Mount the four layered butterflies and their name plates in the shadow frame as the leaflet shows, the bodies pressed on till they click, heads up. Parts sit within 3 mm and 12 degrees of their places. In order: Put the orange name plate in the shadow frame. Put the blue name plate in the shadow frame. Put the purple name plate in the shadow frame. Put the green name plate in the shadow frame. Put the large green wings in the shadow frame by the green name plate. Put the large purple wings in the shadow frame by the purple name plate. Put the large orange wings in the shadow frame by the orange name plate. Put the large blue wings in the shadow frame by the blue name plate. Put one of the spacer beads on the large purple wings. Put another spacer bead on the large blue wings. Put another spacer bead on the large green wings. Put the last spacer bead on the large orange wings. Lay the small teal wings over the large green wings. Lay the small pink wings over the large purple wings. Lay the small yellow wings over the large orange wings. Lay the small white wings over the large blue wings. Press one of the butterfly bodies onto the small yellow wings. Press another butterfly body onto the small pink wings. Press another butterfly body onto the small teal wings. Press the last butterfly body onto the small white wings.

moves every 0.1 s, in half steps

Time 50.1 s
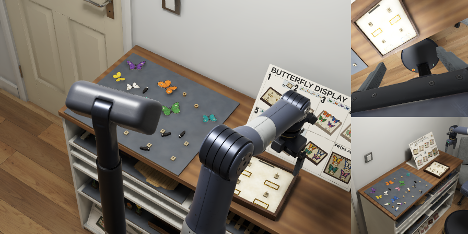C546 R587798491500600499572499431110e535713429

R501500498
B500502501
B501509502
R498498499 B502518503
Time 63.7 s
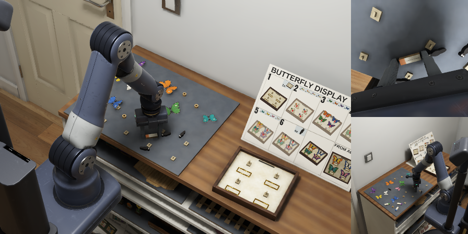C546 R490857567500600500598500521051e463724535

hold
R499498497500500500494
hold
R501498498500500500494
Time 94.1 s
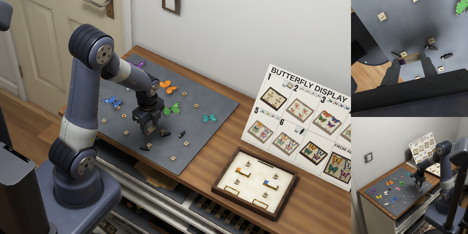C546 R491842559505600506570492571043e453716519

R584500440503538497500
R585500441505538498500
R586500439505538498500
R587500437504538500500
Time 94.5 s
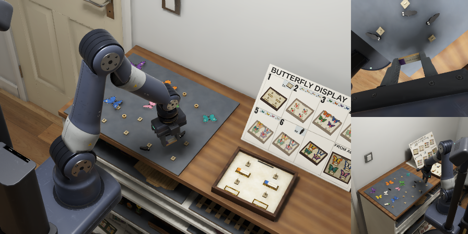C546 R509842545508599508587489548043e460717514

R585500441504538500500
R585500441505538498500
R584500440505536498500
R584500438506538500500
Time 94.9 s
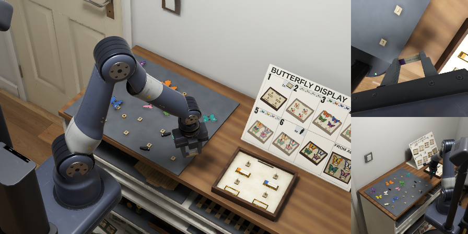C546 R528842532511599510597488521043e469719510

R584500438506538500500
R584500440506536500500
R584500440506536500500
R584500440506538500500
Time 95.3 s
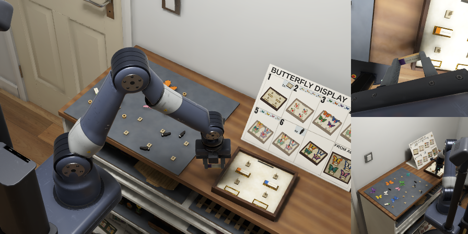C546 R546842519512599512599488492043e480724504

R581500441508538501500
R584498440508536501500
R584500438506536500500
R584502438506534500500
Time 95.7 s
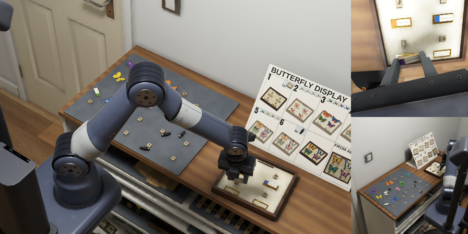C546 R565842505515598513593491464043e490731498

R578506443506526500500
R572512447504518500500
R554518461503510499500
R534520475
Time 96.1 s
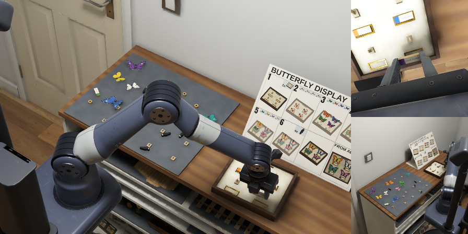C546 R580845494516598515586493450043e500740492

R515518489
R503514497
R500506500
hold
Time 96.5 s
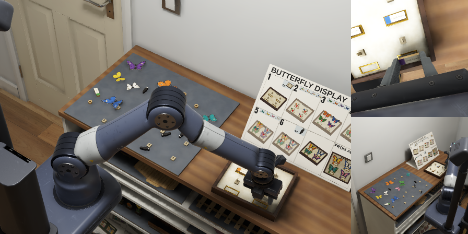C546 R582848492516598515586493450043e503743491

hold
hold
hold
R497498501
R495498502
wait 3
R498500499
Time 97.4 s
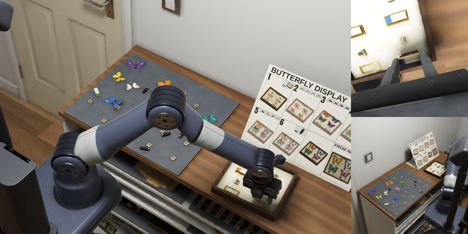C546 R582848493517598515586493450043e502743491

R498504499500502500500
R497508501
R497510501
R496510500
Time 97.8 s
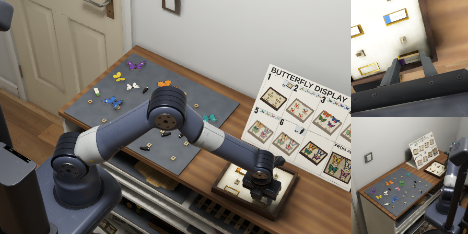C546 R582850493517598515586493449043e503744491

R496510500
R496510499
R498510499
R498508499
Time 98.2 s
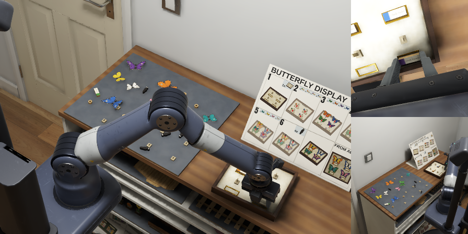C546 R581853492517598515586493449043e504744491

R499508502
R497506501
R494502500
R493500497497500503500
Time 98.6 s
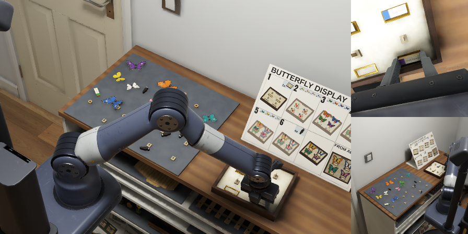C546 R581854493516598515586493450043e504745491

R496500499493500508500
R497502501488500515500
R497504501485500518500
R497504501485500518500
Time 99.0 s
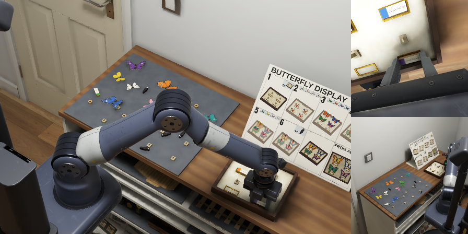C546 R581855492505600505586498450043e507748494

R497504501488500515500
R498502499492500510500
R498500499496500505500
hold
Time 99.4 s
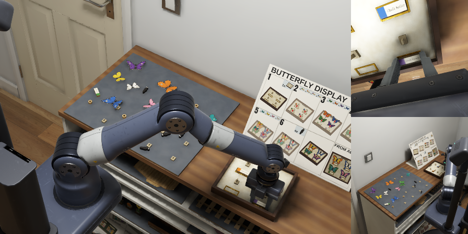C546 R581855492499600500586501450043e509751496

hold
R498498499500500500510
R498498499500500500507
hold
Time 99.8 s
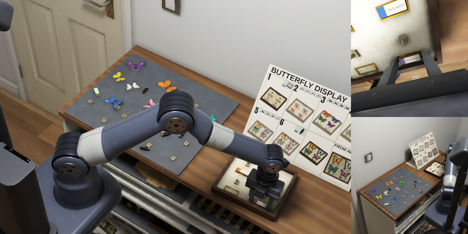C546 R581855492499600500586501450050e509751496

R499498502
hold
R499488502
R497476501500500500505
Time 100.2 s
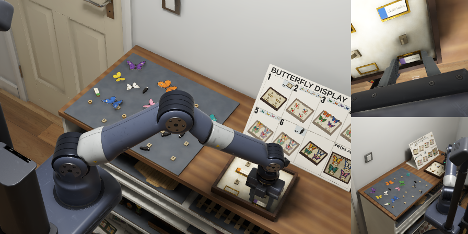C546 R581854493499600500586501450050e509751496

R485462511500498500500
R469452524500496500500
R448456544500490500500
R430466558500480500500
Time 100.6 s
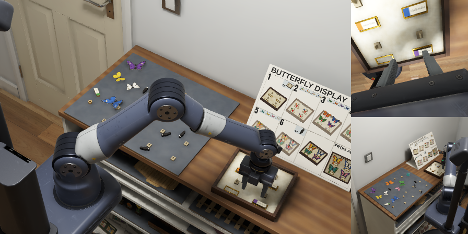C546 R573845500499600499589501455055e502743499

R419478569500470500500
R417486570500464500500
R416494572500458500500
R416496572500456500500
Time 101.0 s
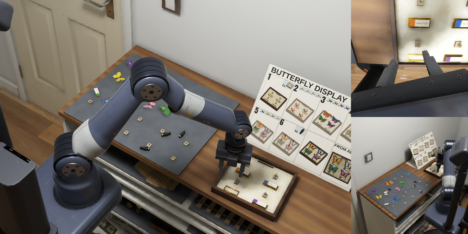C546 R555842516500600499598500483055e490732506

R417498570499456502500
R417498570499456502500
R416500572502456501500
R418500571502458501500
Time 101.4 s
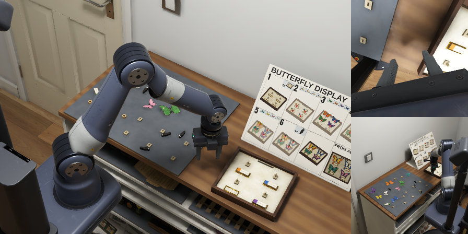C546 R537842532500600499599500516055e480725513

R419498569500458500500
R418498571500456500500
R416500572501456503500
R416500572501456503500
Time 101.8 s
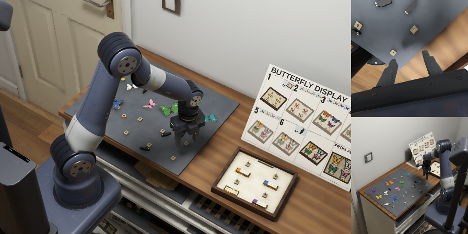C546 R519842548500600498588501548055e470721519

R419498569502458501500
R419498569502458501500
R418500573502456501500
R418500571501456503500
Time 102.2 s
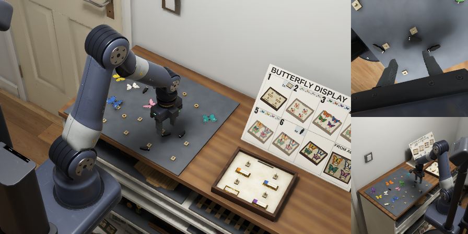C546 R501842564500600499567500574055e462720524

R416500572501456503500
R416498572502456501500
R418498571502458501500
R420498572502458501500
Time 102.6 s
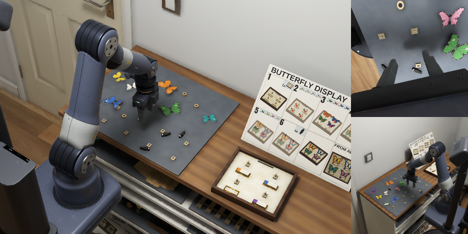C546 R483842580501600499539500592055e454720531

R420500572499456502500
R418500571499456502500
R418500571502458501500
R420498572504458501500
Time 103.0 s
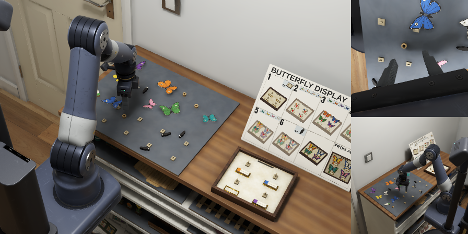C546 R465842596501600499507501600055e447722539

R420498572501456503500
R418500573501456503500
R418502571502460501500
R422506568502464501500
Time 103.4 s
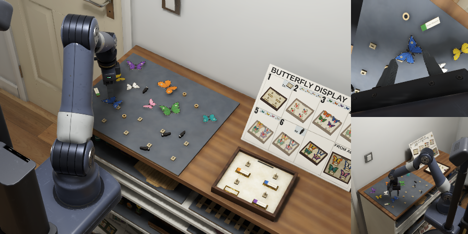C546 R449842610501600499478501597055e440726548

R428514564502472501500
R438524555501482503500
R458530537501492503500
R477532521502496501500
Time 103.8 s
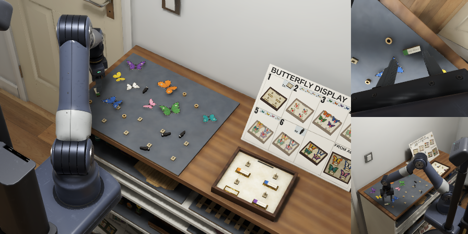C546 R435848623500600500463500593055e434733558

R491524507
R500516500
hold
hold
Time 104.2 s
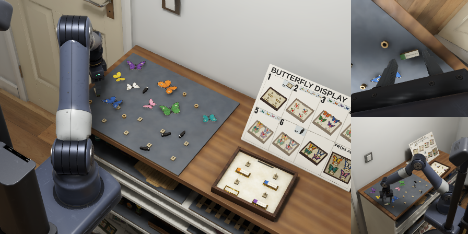C546 R434852623500600500462500593055e433736560

R501498498
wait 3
R501498496
R504498495
hold
hold
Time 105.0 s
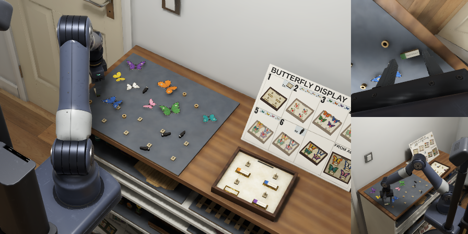C546 R435852623500600500462500593055e433736560

hold
R501506498
R500514500
R500520500
R501522498
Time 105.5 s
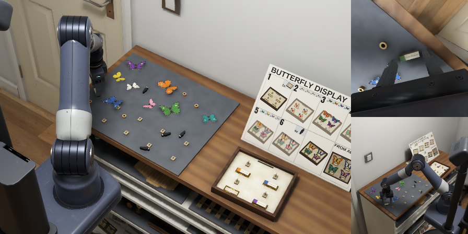C546 R434855624500600500462500593055e433737562

R501516498
R501510498
hold
hold
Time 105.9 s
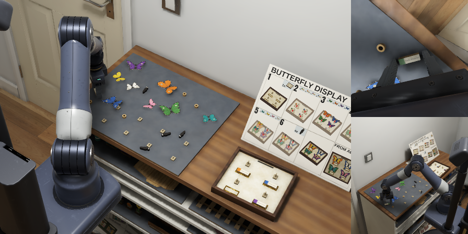C546 R434858624500600500462500593055e433739563

R501498498500502500494
hold
R501498498500500500494
R501498496500498500494
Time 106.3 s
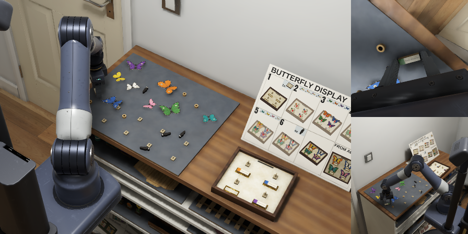C546 R434857624500600500463500593049e433739563

hold
R501498498500500500494
hold
hold
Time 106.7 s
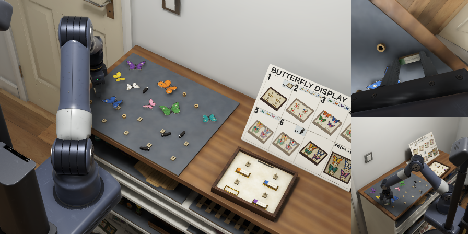C546 R434857624500600500462500593043e433739563

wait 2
R501488498
R504476495
R511458487500502500500
R524446477500506500500
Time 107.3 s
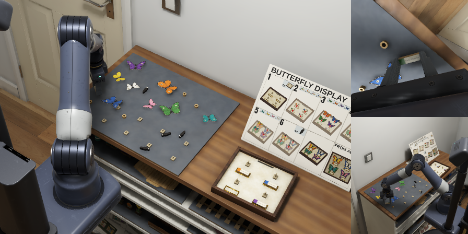C546 R435853623500600500463500593043e434736560

R545448457501514498500
R563458439503526499500
R575470429503536499500
R579482424503544499500
